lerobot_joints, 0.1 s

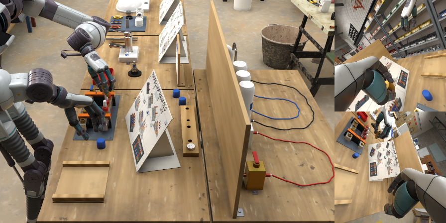R joints 107 107 -95 120 98 -47 -56, 490 -582 336, 37 -30 -88, 57 82 -3, 36, tips 21 30 153, 30 86 155, 5 87 155. L joints 67 28 -75 134 21 -74 50, 481 -153 252, 24 -19 -95, -67 68 -30, 23, tips 21 -36 153, 30 -78 155, 5 -81 154. Torso joints 543. Base. Camera 731 -1712 1185, 2 83 -56, 100 -2 1
{"right_j1.pos": 107.3, "right_j2.pos": 107.5, "right_j3.pos": -94.8, "right_j4.pos": 119.6, "right_j5.pos": 97.5, "right_j6.pos": -47.1, "right_j7.pos": -56.4, "right_grip.pos": 30, "right_thumb_x.pos": 21.0, "right_thumb_y.pos": 29.6, "right_thumb_z.pos": 153.2, "right_index_x.pos": 30.1, "right_index_y.pos": 86.0, "right_index_z.pos": 154.6, "right_middle_x.pos": 5.5, "right_middle_y.pos": 86.6, "right_middle_z.pos": 154.6, "left_j1.pos": 66.5, "left_j2.pos": 28.3, "left_j3.pos": -74.9, "left_j4.pos": 133.7, "left_j5.pos": 20.8, "left_j6.pos": -74.0, "left_j7.pos": 50.2, "left_grip.pos": 19, "left_thumb_x.pos": 21.1, "left_thumb_y.pos": -35.7, "left_thumb_z.pos": 152.9, "left_index_x.pos": 29.7, "left_index_y.pos": -77.5, "left_index_z.pos": 154.5, "left_middle_x.pos": 5.3, "left_middle_y.pos": -80.7, "left_middle_z.pos": 153.8, "t1.pos": 542.7, "forward.pos": 0.0, "left.pos": 0.0, "turn_left.pos": 0.0}

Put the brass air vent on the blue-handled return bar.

{"right_j1.pos": 107.3, "right_j2.pos": 107.6, "right_j3.pos": -94.7, "right_j4.pos": 119.6, "right_j5.pos": 97.6, "right_j6.pos": -47.1, "right_j7.pos": -56.4, "right_grip.pos": 30, "right_thumb_x.pos": 21.0, "right_thumb_y.pos": 29.9, "right_thumb_z.pos": 152.8, "right_index_x.pos": 30.1, "right_index_y.pos": 85.9, "right_index_z.pos": 154.7, "right_middle_x.pos": 5.5, "right_middle_y.pos": 85.8, "right_middle_z.pos": 154.6, "left_j1.pos": 65.7, "left_j2.pos": 26.0, "left_j3.pos": -77.3, "left_j4.pos": 134.5, "left_j5.pos": 24.5, "left_j6.pos": -80.2, "left_j7.pos": 51.4, "left_grip.pos": 7, "left_thumb_x.pos": 23.2, "left_thumb_y.pos": -48.0, "left_thumb_z.pos": 149.8, "left_index_x.pos": 29.2, "left_index_y.pos": -68.3, "left_index_z.pos": 151.9, "left_middle_x.pos": 5.7, "left_middle_y.pos": -78.5, "left_middle_z.pos": 153.2, "t1.pos": 542.2, "forward.pos": 0.0, "left.pos": 0.1, "turn_left.pos": 0.0}
